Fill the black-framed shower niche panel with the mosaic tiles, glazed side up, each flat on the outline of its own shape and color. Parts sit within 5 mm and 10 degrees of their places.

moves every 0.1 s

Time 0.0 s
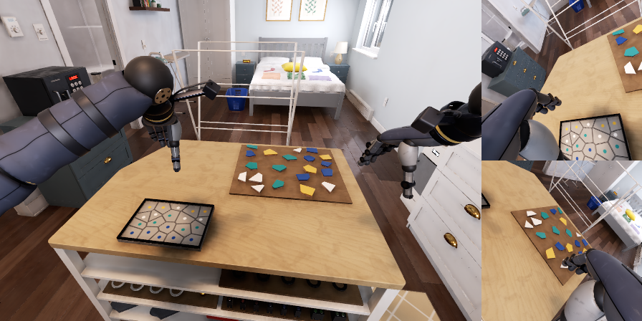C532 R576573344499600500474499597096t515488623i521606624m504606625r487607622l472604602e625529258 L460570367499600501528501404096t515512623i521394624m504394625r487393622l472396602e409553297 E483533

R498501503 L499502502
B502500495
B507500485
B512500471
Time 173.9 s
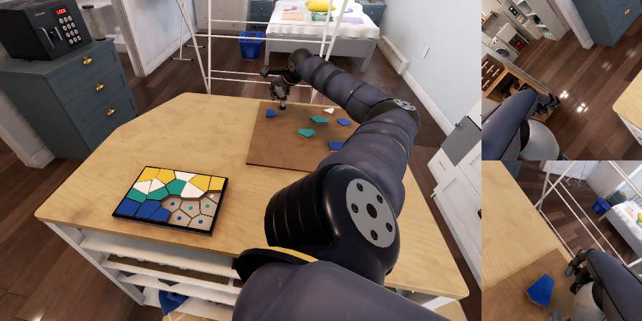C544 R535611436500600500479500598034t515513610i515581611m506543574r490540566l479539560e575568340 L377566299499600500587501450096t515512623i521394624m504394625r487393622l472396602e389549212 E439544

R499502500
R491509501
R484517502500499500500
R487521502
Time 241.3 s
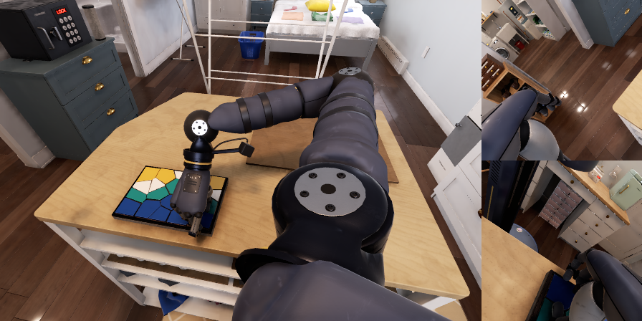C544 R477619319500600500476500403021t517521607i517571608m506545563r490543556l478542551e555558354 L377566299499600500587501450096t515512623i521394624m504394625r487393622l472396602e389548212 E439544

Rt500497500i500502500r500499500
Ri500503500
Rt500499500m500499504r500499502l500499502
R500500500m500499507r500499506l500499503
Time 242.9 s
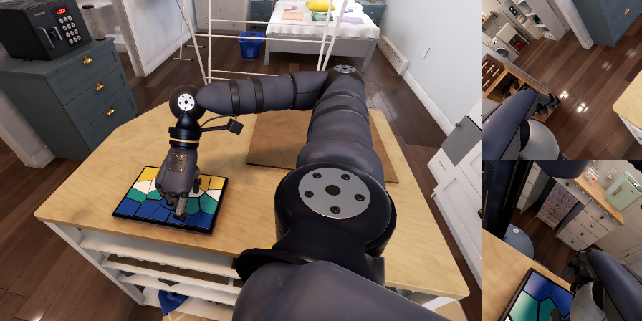C544 R471606324500600500476500403035t515512611i515581612m506543574r490540566l478539560e551557356 L377566299499600500587501450096t515512623i521394624m504394625r487393622l472396602e389548212 E439544

R477457519i500501501e477490507
R469449526e465489509
R463449530e458488509
R462458531e455487507
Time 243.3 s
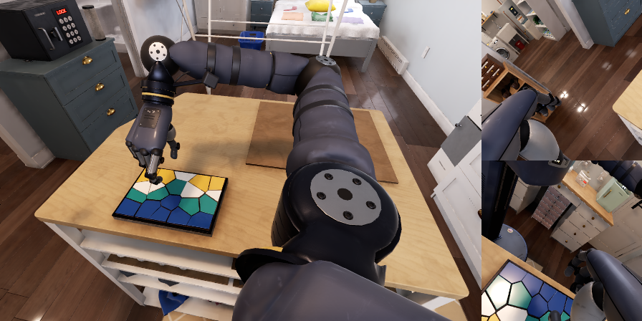C544 R458586334500600500476500403036t515511612i515582613m506543574r490540566l478539560e537553360 L377567299499600500587501450096t515512623i521394624m504394625r487393622l472396602e389549212 E439544

R465470529e458488504
R471484524e467489501
R478494518e474494500
R487499512e483498500
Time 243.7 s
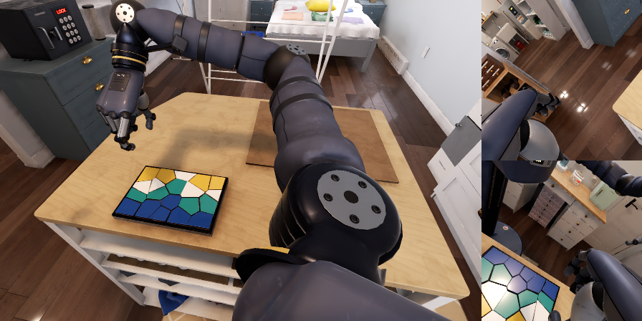C544 R446576345500600500476500403036t515511612i515582613m506543574r490540566l478539560e523549361 L377566299499600500587501450096t515512623i521394624m504394625r487393622l472396602e389548212 E439544

R494501506e491498500
R498502502e496498500
Re498499500
hold
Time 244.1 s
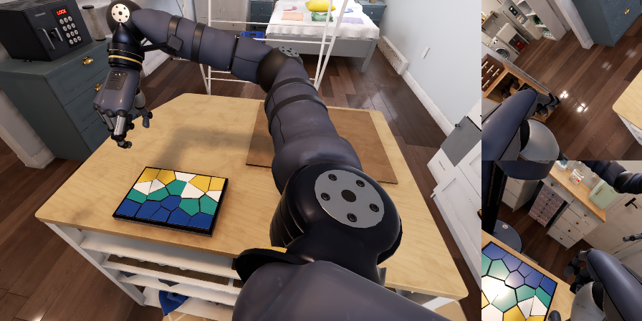C544 R444577347500600500476500403036t515511612i515582613m506543574r490540566l478539560e521550361 L377567299499600500587501450096t515512623i521394624m504394625r487393622l472396602e389549212 E439544

hold
hold
hold
hold
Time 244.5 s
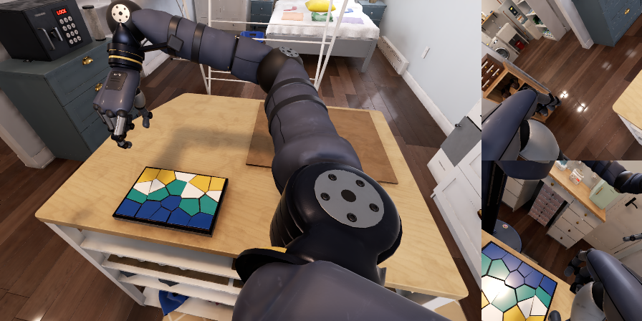C544 R444577347500600500476500403036t515511612i515582613m506543574r490540566l478539560e521550361 L377567299499600500587501450096t515512623i521394624m504394625r487393622l472396602e389549212 E439544

hold
hold
hold
hold
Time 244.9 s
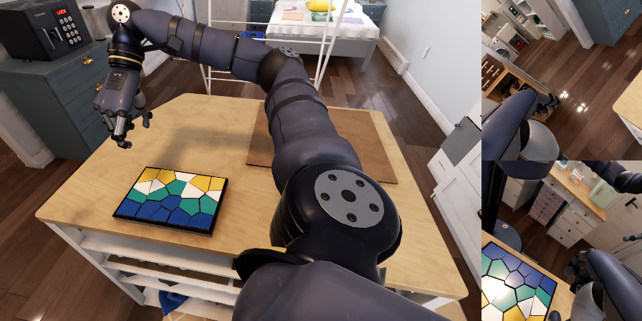C544 R444577347500600500476500403036t515511612i515582613m506543574r490540566l478539560e521550361 L377567299499600500587501450096t515512623i521394624m504394625r487393622l472396602e389549212 E439544

done
